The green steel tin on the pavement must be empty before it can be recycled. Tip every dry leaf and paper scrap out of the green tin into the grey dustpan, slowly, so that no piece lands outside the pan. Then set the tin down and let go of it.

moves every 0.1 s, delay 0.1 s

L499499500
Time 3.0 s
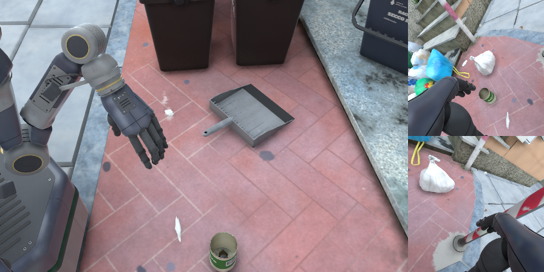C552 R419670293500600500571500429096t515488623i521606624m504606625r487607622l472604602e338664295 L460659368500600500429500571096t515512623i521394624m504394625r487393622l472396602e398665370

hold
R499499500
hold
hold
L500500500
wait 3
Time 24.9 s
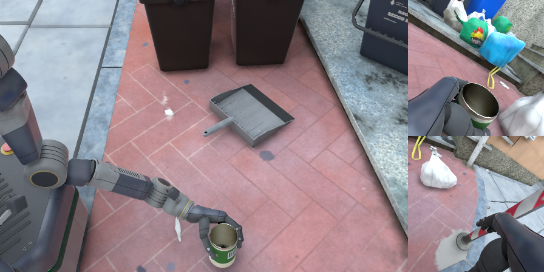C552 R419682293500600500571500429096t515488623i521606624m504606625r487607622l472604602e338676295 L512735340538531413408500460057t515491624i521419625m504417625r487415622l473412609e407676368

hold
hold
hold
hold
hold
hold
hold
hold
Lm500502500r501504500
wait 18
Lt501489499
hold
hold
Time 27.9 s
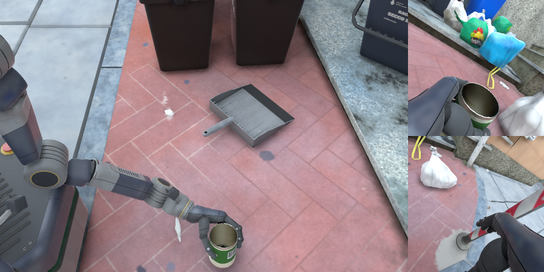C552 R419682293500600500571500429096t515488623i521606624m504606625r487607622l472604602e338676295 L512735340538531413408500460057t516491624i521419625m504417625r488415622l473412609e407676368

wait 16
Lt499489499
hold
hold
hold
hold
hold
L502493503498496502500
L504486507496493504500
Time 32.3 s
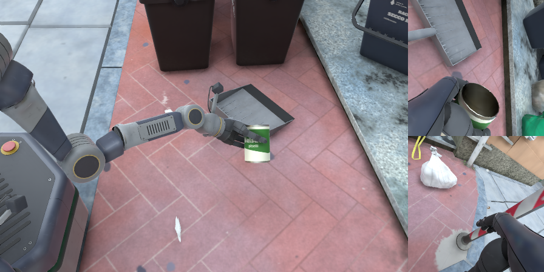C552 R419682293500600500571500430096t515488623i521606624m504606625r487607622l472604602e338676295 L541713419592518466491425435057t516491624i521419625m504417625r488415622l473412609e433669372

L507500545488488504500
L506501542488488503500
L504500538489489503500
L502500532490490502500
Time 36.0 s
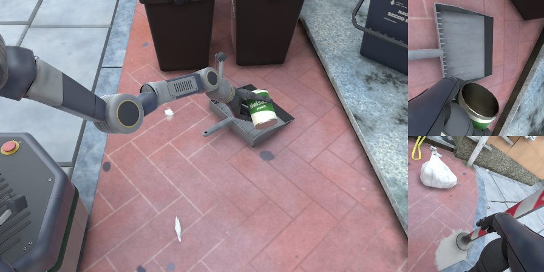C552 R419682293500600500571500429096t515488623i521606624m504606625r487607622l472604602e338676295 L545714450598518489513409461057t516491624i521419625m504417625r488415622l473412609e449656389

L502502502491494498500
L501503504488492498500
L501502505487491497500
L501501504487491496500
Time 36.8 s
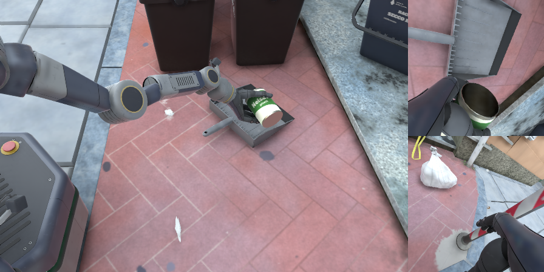C552 R419682293500600500571500430096t515488623i521606624m504606625r487607622l472604602e338676295 L546715453599510506510401494057t516491624i521419625m504417625r488415622l473412609e451652395

L499499501493496497500
L500498502494496497500
L500498503494496497500
L499498503494497497500
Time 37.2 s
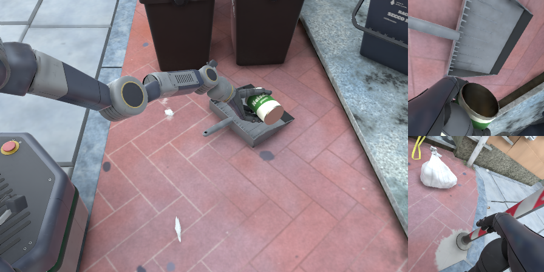C552 R419682293500600500571500430096t515488623i521606624m504606625r487607622l472604602e338676295 L546716454599507511506400503057t516491624i521419625m504417625r488415622l473412609e451651396

L499497502494497497500
L499497502495496497500
L499497503495496496500
L499497503494497496500
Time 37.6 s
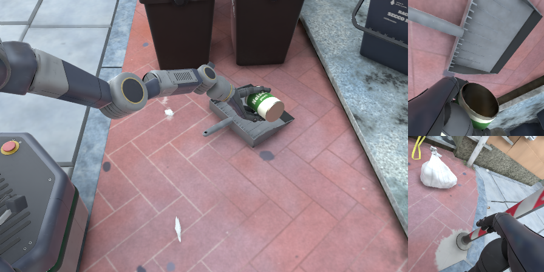C552 R419682293500600500571500429096t515488623i521606624m504606625r487607622l472604602e338676295 L546715456599503516501401512057t516491624i521419625m504417625r488415622l473412609e451650397

L499496503494497496500
L498495502494497496500
L498496502494496496500
L498495502495497496500
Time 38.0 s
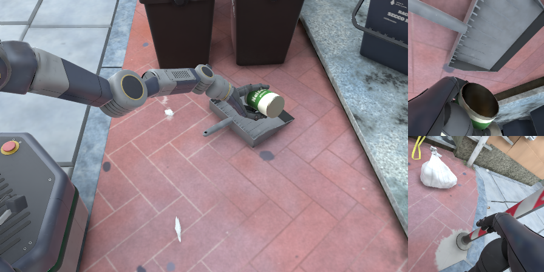C552 R419682293500600500571500429096t515488623i521606624m504606625r487607622l472604602e338676295 L546713457597499522494403522057t516491624i521419625m504417625r488415622l473412609e450650399

L498495502495497496500
L498495502495497495500
L499495502494497495500
L498495502494497495500
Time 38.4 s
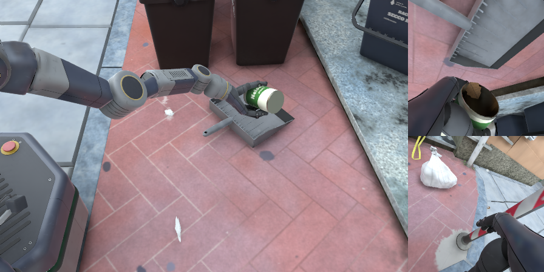C552 R419682293500600500571500429096t515488623i521606624m504606625r487607622l472604602e338676295 L545712459596494527486406530057t516491624i521419625m504417625r488415622l473412609e450650399

L498494502495497495500
L497494502495498495500
L497494503494498494500
L497494503494497493500
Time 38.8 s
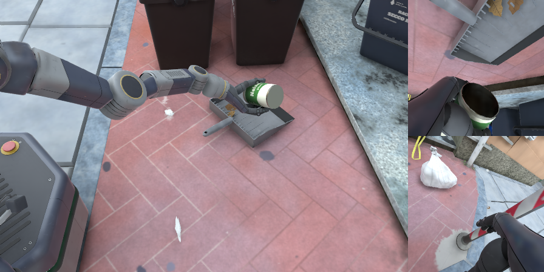C552 R419682293500600500571500429096t515488623i521606624m504606625r487607622l472604602e338676295 L544710460594490532478410537057t516491624i521419625m504417625r488415622l473412609e450651399

L497494503494497493500
L497494502494498494500
L498495502496499495500
L498497501498499497500
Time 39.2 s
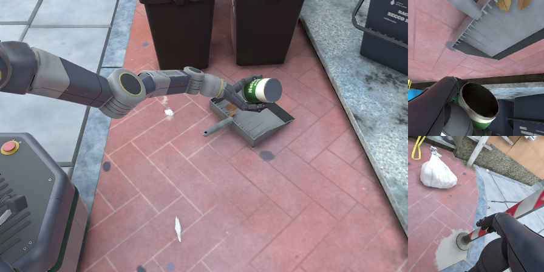C552 R419682293500600500571500430096t515488623i521606624m504606625r487607622l472604602e338676295 L543708461592484536468416544057t516491624i521419625m504417625r488415622l473412609e449651400

hold
hold
hold
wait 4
L500496499503503501500
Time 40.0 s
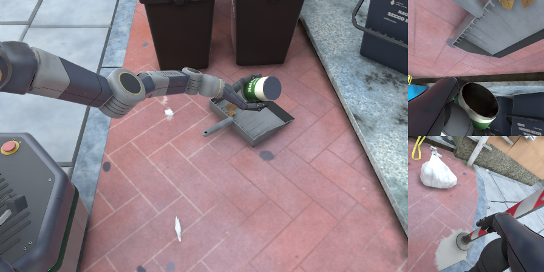C552 R419682293500600500571500429096t515488623i521606624m504606625r487607622l472604602e338676295 L543707461591483537466417545057t516491624i521419625m504417625r488415622l473412609e449651400

L501493497508505501500
L504491494512507501500
L507491490514509501500
L511490487515510501500
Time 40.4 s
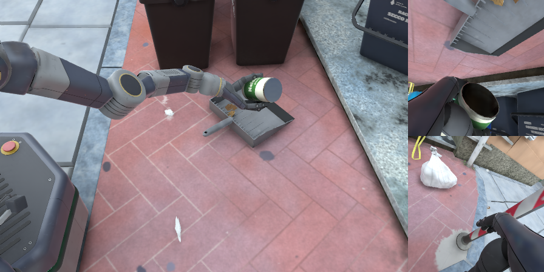C552 R419682293500600500571500429096t515488623i521606624m504606625r487607622l472604602e338676295 L544705460594481529470412538057t516491624i521419625m504417625r488415622l473412609e450651399

L513491483516510501500
L515493479516510501500
L516494477515510501500
L516494475515510500500
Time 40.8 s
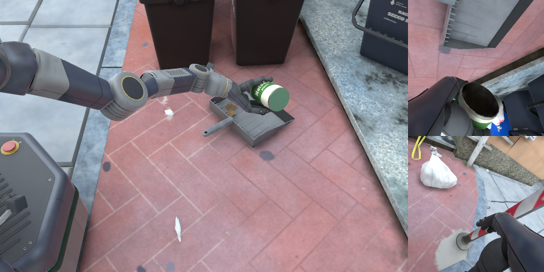C552 R419682293500600500571500429096t515488623i521606624m504606625r487607622l472604602e338676295 L550702450597478506477404517057t516491624i521419625m504417625r488415622l473412609e452650396

L516495472516510499500
L515496470516509499500
L514496468515509499500
L512497466515510499500
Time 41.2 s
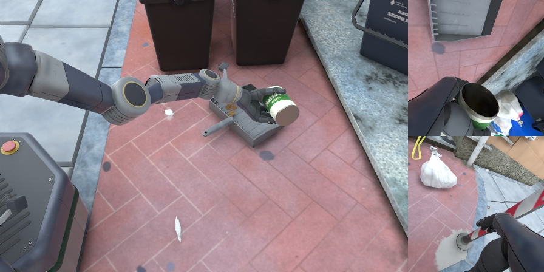C552 R419682293500600500571500429096t515488623i521606624m504606625r487607622l472604602e338676295 L557700438597478488477403499057t516491624i521419625m504417625r488415622l473412609e453650392

L510498466515510499500
L508499464515510498500
L506500463516510498500
L503500462516509497500
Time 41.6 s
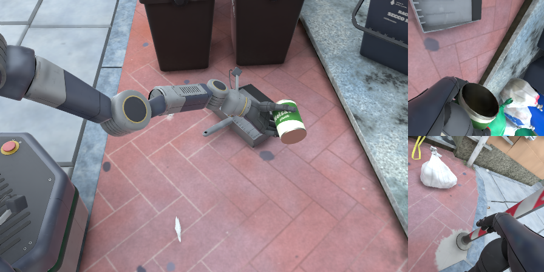C552 R419682293500600500571500429096t515488623i521606624m504606625r487607622l472604602e338676295 L562700420592482466473406478057t516491624i521419625m504417625r488415622l473412609e454653382

L501501462515509497500
L498502462515510497500
L495502462515510496500
L492503462515510496500
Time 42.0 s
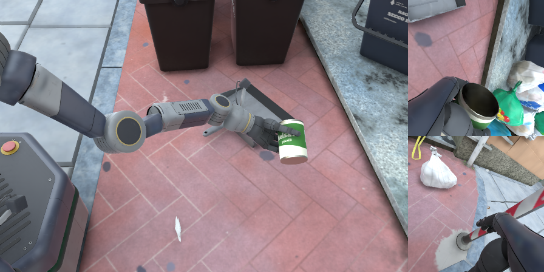C552 R419682293500600500571500429096t515488623i521606624m504606625r487607622l472604602e338676295 L561701402585488449464415461057t516491624i521419625m504417625r488415622l473412609e450657371

L490505462515510496500
L487506462515509495500
L485506463514509495500
L482507464514510495500
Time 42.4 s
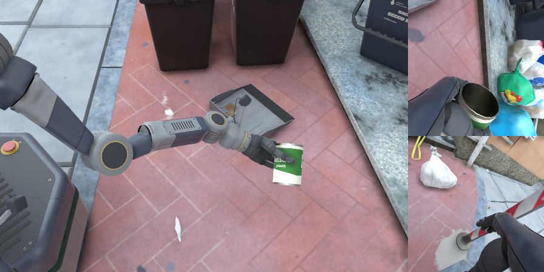C552 R419682293500600500571500429096t515488623i521606624m504606625r487607622l472604602e338676295 L556705384576496435452429448057t516491624i521419625m504417625r488415622l473412609e441663362

L480508465515510495500
L479510466515510494500
L477511467514510494500
L475512469514510494500
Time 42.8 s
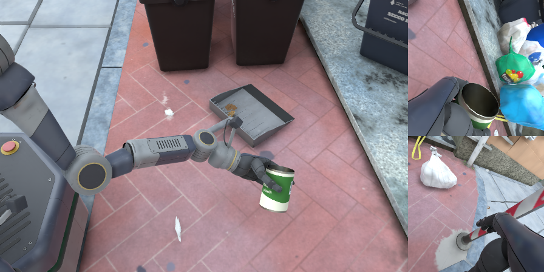C552 R419682293500600500571500429096t515488623i521606624m504606625r487607622l472604602e338676295 L548709370567506426441444442057t516491624i521419625m504417625r488415622l473412609e433668358

L475512470514510493500
L475514472513510493500
L474515474513510493500
L474516476514510492500
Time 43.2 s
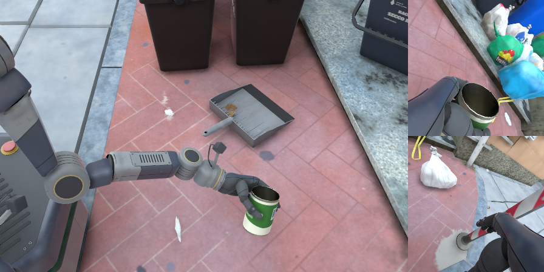C552 R419682293500600500571500429096t515488623i521606624m504606625r487607622l472604602e338676295 L535716355554518418425465443057t516491624i521419625m504417625r488415622l473412609e417673357

L475517477514510492500
L475519479513510492500
L476519481513510491500
L479520484513510491500
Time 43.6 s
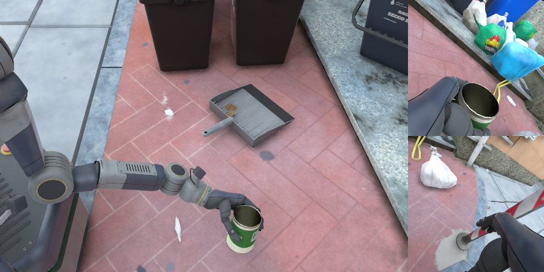C552 R419682293500600500571500429096t515488623i521606624m504606625r487607622l472604602e338676295 L525724346546528416416484449057t516491624i521419625m504417625r488415622l473412609e411674358

L481520486513510491500
L484522489510508493500
L486523491507506495500
L490521494504503497500
